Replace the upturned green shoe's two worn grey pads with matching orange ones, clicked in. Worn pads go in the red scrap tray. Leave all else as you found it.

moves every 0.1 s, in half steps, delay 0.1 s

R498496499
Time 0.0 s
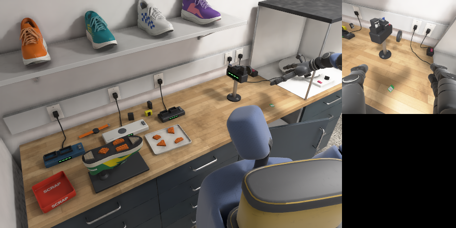C536 R650675570443561555567495574152t500408677i515590678m485590678e719598412

hold
hold
R498498496
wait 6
R498492499
R498480499e503488502
R500464497e503472502
R498450496e504462501
R497446498e504462501
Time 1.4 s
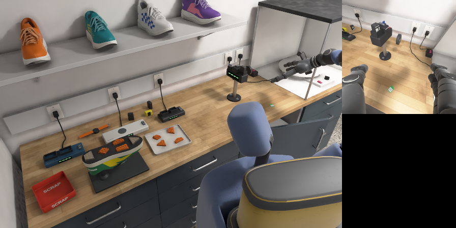C536 R650669570443561555567495574152t500408677i515590678m485590678e719593412

R498452499e503462502
R498456499e503464502
R498458499e506466502
R498458496e506466502
R498458496e506466502
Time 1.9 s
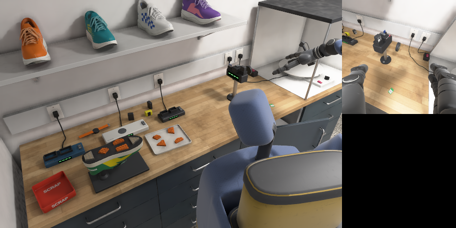C536 R650658570443561555567495574152t500408677i515590678m485590678e719583412

R498458499e505466504
R498466499e505466506
R497480498e508476506
hold
R500498497
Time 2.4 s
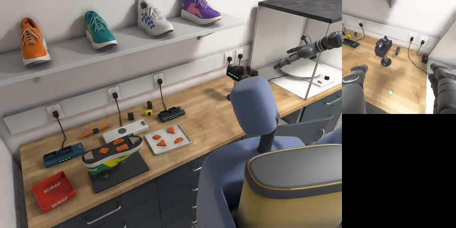C536 R649650570443561555567495574152t500408677i515590678m485590678e719573413

hold
hold
R498496496500502500500t500501500i500499500m500499500
R495496489492510504500t500509500i500491500m500491500e517516493
R494498481484520508500t500512500i500488500m500488500e531532488
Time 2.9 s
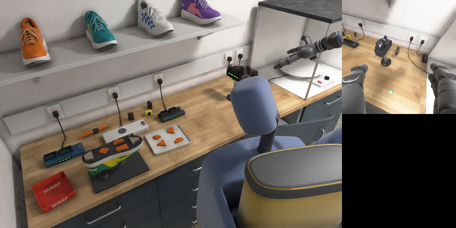C536 R650651570444561556568496573152t500409677i515589678m485589678e719573412

R495498476482528512500t500511500i500489500m500489500e542542486
R494498474479532512500t500509499i500490499m500490499e531530485
R491498471478536514500t500507500i500489500m500489500e507506483
R488498469477538515500t500506500i500489500m500489500e509508484
R489498467477542515500t500506500i500489500m500489500e517520487
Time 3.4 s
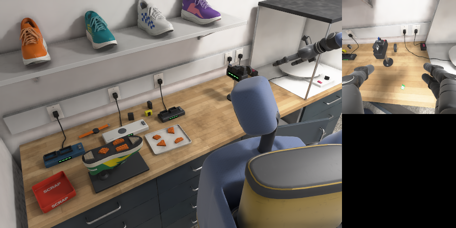C536 R648651562454566559587521545121t500426677i515569678m485569678e726580407

R495500466477544518500t500507500i500489500m500489500e506510485
R491502464479546519500t500507500i500489500m500489500e496496482
R489498465479548519500t500508500i500489500m500489500e510510493
R489500465480550520500t500508500i500488500m500488500e511512495
R491502464482552522500t500509499i500488497m500488497
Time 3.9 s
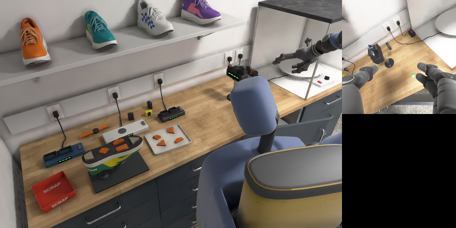C536 R647652554469571563591542497094t500437677i515553678m485553678e728582403

R490500463484552523500t500509500i500488492m500488492e496496492
R488500462486550522500t500509500i500488486m500488486e508508503
R493502465489548522500t500509500i500488485m500488485e498498499
R492502467490548520500t500511494i500496492m500496492e496496502
R489500467492548521500t500512490i500497495m500497495e501502508
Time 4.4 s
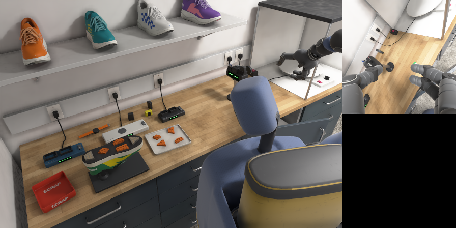C536 R645653544484574566567557452061t500451676i515534662m485534662e726580402

R489502470495544521500t500512485i500498498m500498498e493492503
R491502471496542519500t500511489i500500499m500500499e489488502
R491500471497538518500t500508499i500497498m500497498e502504514
R493500475499534514500t500497502i500499499m500499499e503504512
R494500481501528513500t500499497e492490501
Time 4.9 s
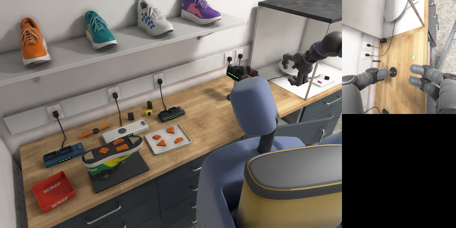C536 R644655537497574568533565431045t500465665i515532660m485532660e724578404

R494498488500516507500t500501494
Rt500503496i500497499m500497499
R500498497t500508498i500493498m500493498
Rt500500499i500499500m500499500
Rt500500499i500502501m500502501
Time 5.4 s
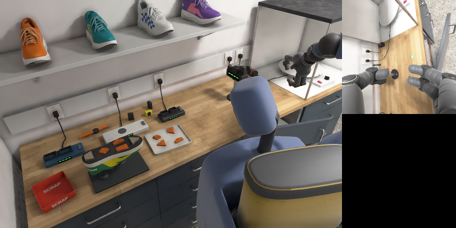C536 R644655536499574568526565429037t500469659i515528659m485528659e722576403

hold
R495496496
R496494495
R496494495
hold
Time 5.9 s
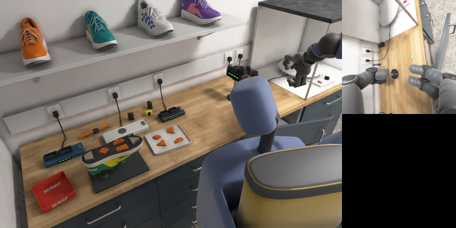C536 R643654535499574568526565429042t500467658i515531660m485531660e722576403

hold
hold
B500500502
B499501507
B497501514
B496501521
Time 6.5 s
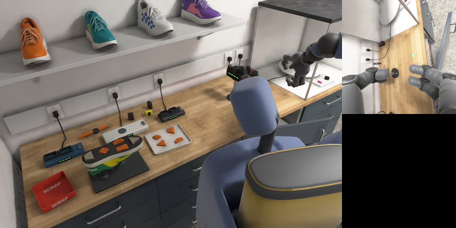C536 R641654536498574567527565429042t500467658i515532660m485532660e721576404

B496502527
R498498499 B495503533
B493503539
B492503545
B491503551
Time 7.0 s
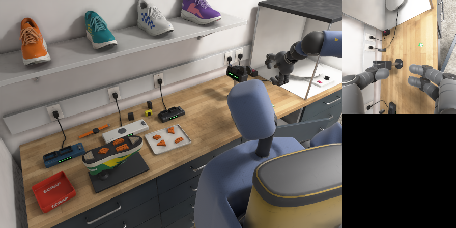C536 R617654541489574567537565434042t500467658i515532660m485532660e715575423

B490503556
B490504561
B489505565
B488505569
B488504572
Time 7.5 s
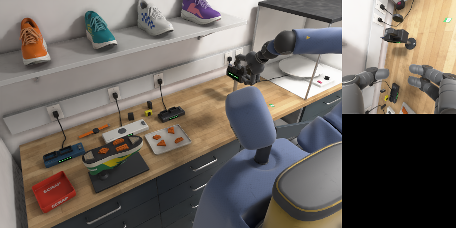C536 R576654542473574562551565444042t500467658i515532660m485532660e699575450

B487505576
B486505579
B486505581
B486505582
B486505583
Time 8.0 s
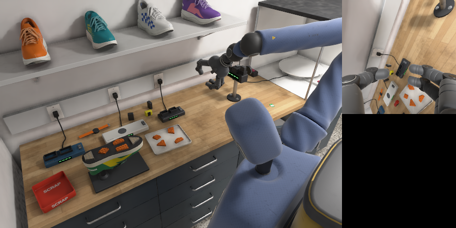C536 R525654529456574551566565462042t500467658i515532660m485532660e670575479

B486505583
B485506583
B485506583
B486505582
B486505580
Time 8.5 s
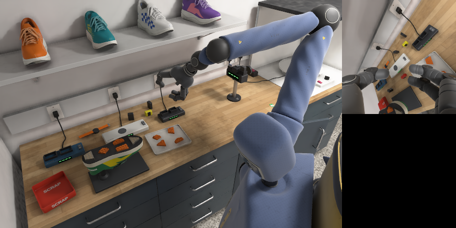C536 R479654500442574535574565485042t500467658i515532660m485532660e633575497

B486505579
B487505576
B488504572
B488504568
B489504565
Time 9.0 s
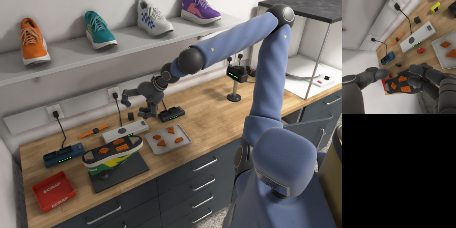C536 R450654466435574519576565504042t500467658i515532660m485532660e603575503

B490504560
B490504555
B491504550
B493503545
B494502539
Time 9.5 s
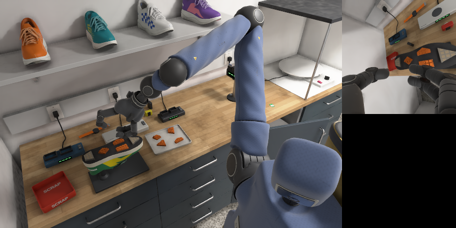C536 R432654431433574503573565522042t500467658i515532660m485532660e569575501

B494502533
B495502526
B497502519
B498501514
B499500507
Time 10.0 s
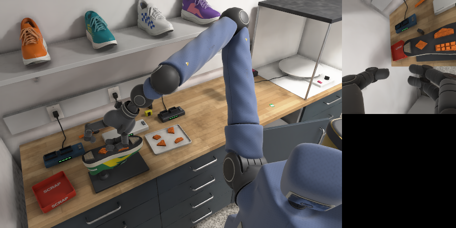C536 R427654415433574497570565528042t500467658i515532660m485532660e557575499

hold
hold
hold
hold
R495498504498502496500
R487500511496506492500
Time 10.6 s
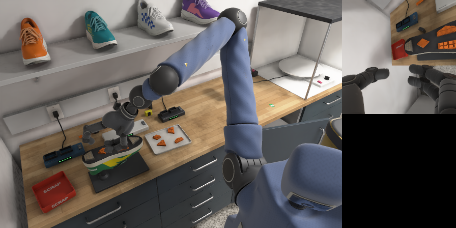C536 R427654415433574496570565528042t500467658i515532660m485532660e556576499

R475508517492512484500e463506503
R470514521489518475500e435518512
R465522524485526467500e424508499
R465526524484532461500e427486474
R468526521487534461500
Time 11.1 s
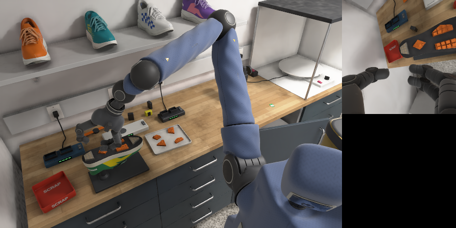C536 R419659422451587497587549508042t500467658i515532660m485532660e540575496

R468528521489534460500
R466530523492536460500
R466532523494536461500
R469532519497532466500e403510467
R474530518500526473500e408522480
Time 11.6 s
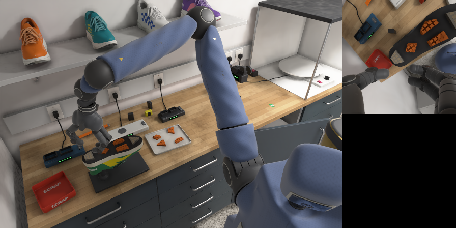C536 R410668428487599499596513473042t500467658i515532660m485532660e516570483

R478522516501518481500
R489510509501510488500
R498502503
R500498500
hold
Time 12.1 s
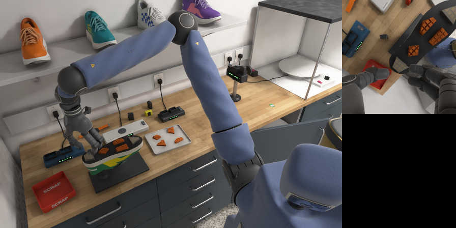C536 R406673431500600500593500462042t500467658i515532660m485532660e507571479

hold
hold
hold
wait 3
R502510497
R504524495
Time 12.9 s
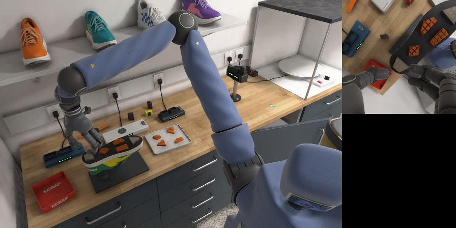C536 R406673431500600500593500462042t500467658i515532660m485532660e507571479

R502534497
R502536497500502500500
R504530498
R504520498
R504510498
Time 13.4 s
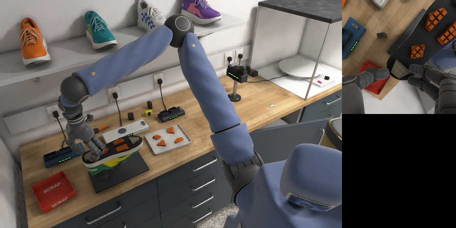C536 R406683431500600500592500461042t500467658i515532660m485532660e504575482

R502506497
R501504498
hold
R503500500
hold
Ri500500501
Rm500500501
hold
R501494498
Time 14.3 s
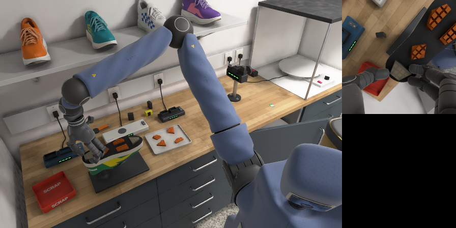C536 R407685431500600500592500462042t500467658i515531660m485531660e503576482

R502490497t500505500i500496501m500496501
R502490497t500506500i500495500m500495500
Ri500495500m500495500
Rt500499500i500495499m500494499
Ri500495500m500495500
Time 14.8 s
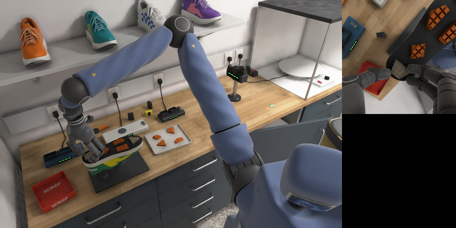C536 R406683430500600500592500462034t500471659i515527660m485527660e504575482

Ri500499500m500495500
Rm500495500
Ri500501499m500495500
Rt500504499i500496499m500497499
Rt500511496i500491496m500493496
Rt500516493i500486494m500488493
Rt500516493i500485494
hold
Rt500516492i500484493m500487493
Rt500517492
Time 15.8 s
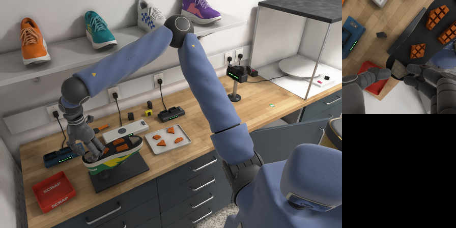C536 R406683430500600500592500462031t500471659i515527661m485522661e504575482

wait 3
R503496500
R503494500
R503492500
R503490500
R503488500
R504486498
R504484498
R503480500
R503480500
R501488498
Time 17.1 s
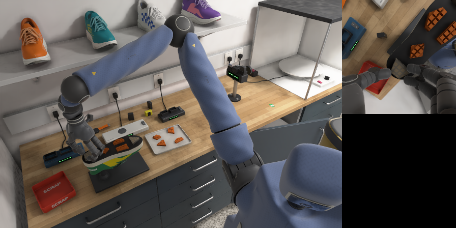C536 R407681431500600500592500462031t500471659i515527661m485522661e505574481

R500488497
R501484498
R504484498
R504488498
hold
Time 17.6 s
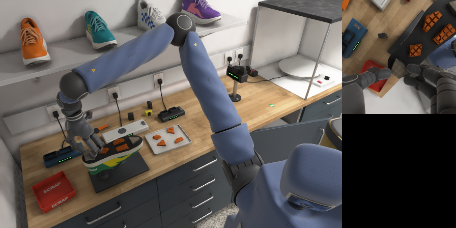C536 R407678430500600500592500462031t500471659i515527661m485522661e506573480

R501498498
hold
hold
hold
R501486498
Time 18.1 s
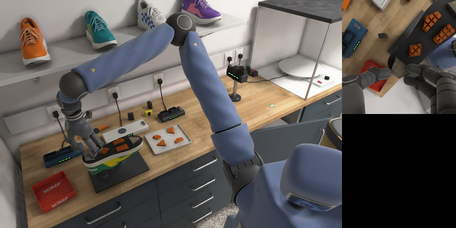C536 R406678430500600500592500462031t500471659i515527661m485522661e506573480

R495476496
R481470492504512505500
R464470489506526509500
R447482484507538515500
R437500482508548520500
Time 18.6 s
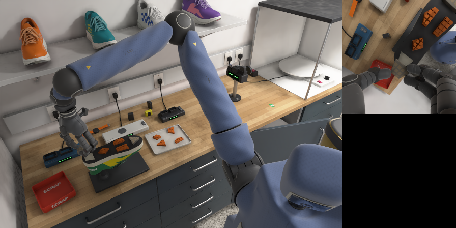C536 R398672428494600504584507446031t500471659i515527661m485522661e503570475

R437512482508554523500
R443518483506556526500
R449524485503554530500e461522496
R453528486502554531500e457528501
R455532484499554532500e446546513
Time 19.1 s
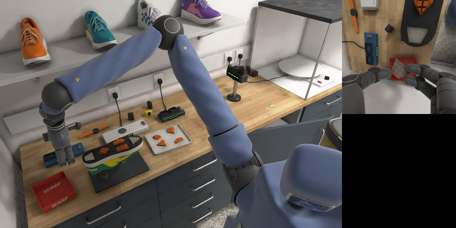C536 R382678425476596517542526413031t500471659i515527661m485522661e492574470

R456536486498554533500e447546511
R459542488495552534500
R463544486494550535500t500517490i500483492m500487494
R465550487491548536500
R468558489490546537500
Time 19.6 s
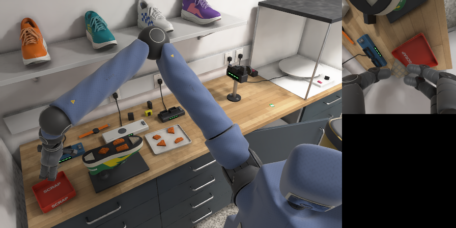C536 R369690422459586529487526404031t500471659i515527661m485522661e479581468

R479556492491536530500
R487550493492526524500e458542504
R494536495494518518500e462548515
R497524498497510510500e474538516
R501508498499504504500e486524509
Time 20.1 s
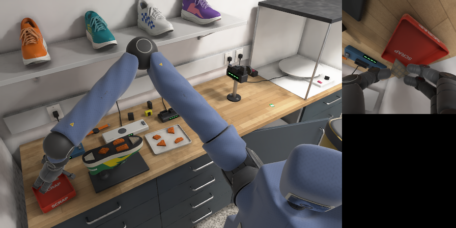C536 R365703421450579535460515409031t500471659i515527661m485522661e469590467

Re494512505
hold
hold
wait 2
R496512502
R491528509
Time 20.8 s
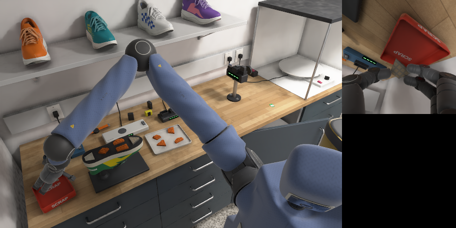C536 R365703421450579535460515410031t500471659i515527661m485522661e468591468

R490542510
R493544507
R498536503
R500524500t500513493i500487494m500491496
R501512498t500505498i500495498m500497499
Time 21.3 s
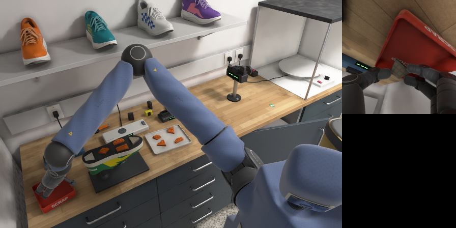C536 R362715423450579536460515410031t500471659i515527661m485522661e464596467

R503504500t500499500i500501500m500501500
Rt500498500i500502500m500502500
Rt500496500i500504500m500504500
Rt500495500i500505500m500506500
Rt500498499i500503499m500507499
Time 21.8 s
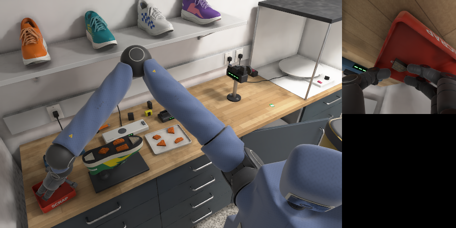C536 R362716423450579535460515410034t500469659i515528661m485523661e464597468

Ri500501499
Rt500502499i500499499
hold
hold
hold
R501486498t500502500i500499499m500499499
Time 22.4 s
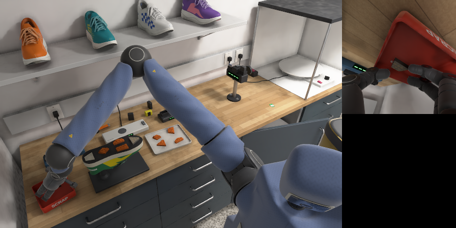C536 R362716423450579535460515410039t500468658i515530660m485530660e464597468

R503470500t500503499i500497499m500497499
R508446503t500501500i500499500m500499500
R514426508t500502500i500498500m500498500
R530410517t500499501i500500501m500500501e545476533
R544400527e560476546
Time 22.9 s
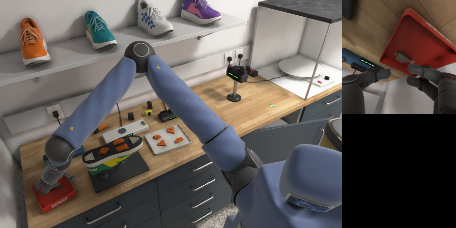C536 R364704425450579535460515409035t500471658i515528660m485528660e472591472

R557402537504492495500e573478553
R566412545507484487500e578484559
R576420552510478483500e582492564
R582432557510476480500e582502567
R587442560511474478500e583514570
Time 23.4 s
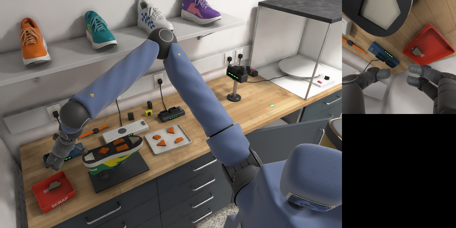C536 R382680437452582532474522406037t500470659i515529661m485529660e496587489

R587450560511472478500e578522569
R585460557511470478500e576522562
R582468554510470480500e579510547
R577474553510472480500e582500537
R579478552508470479500e584498531
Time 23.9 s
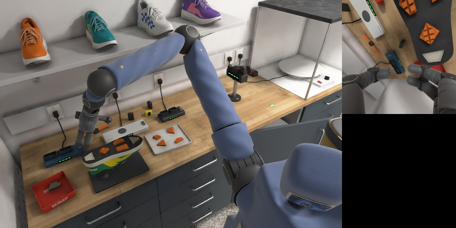C536 R405669453459587527506532405037t500470659i515529661m485529660e519590505

R579482552508468479500e586500528
R581486556508468479500e588502524
R581490556508468479500e586504520
R579494555507466480500e585506519
R577498553507464480500e585504515
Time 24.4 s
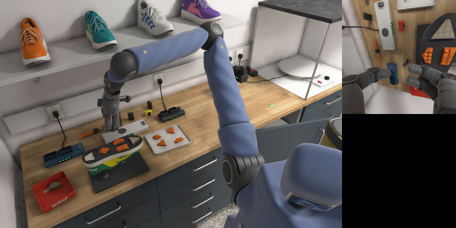C536 R426666467468592521541533415037t500470659i515529661m485529660e544591511

R579500555506464482500e598482494
R582504557504464481500e615454467
R587506558504462481500e616448453
R590514560504460481500e599482475
R591522566501458481500e582516503
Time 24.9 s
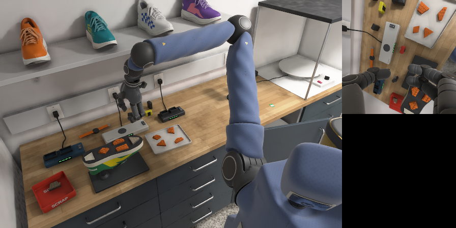C536 R449668483478597515573526437037t500470659i515529661m485529660e574583505

R588530566498458482500e573528511
R587536560500458483500
R585544557501460486500
R583554555499462484500e555510493
R577566553499462484500e546484474
